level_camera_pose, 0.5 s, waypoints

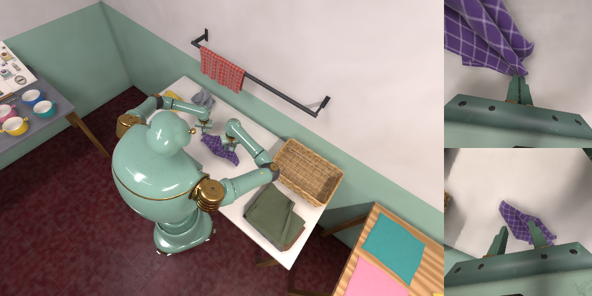R 109 1095 656, 0 100 1, -99 0 -17, 43. L -54 1257 879, -1 100 0, -99 -1 12, 2. Base. Camera 1288, 5 86 51, 100 -6 0
R527774414500600501401500483043 L487814470499600500401499512002 B500500500

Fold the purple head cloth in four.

L487805470499600500401499512000
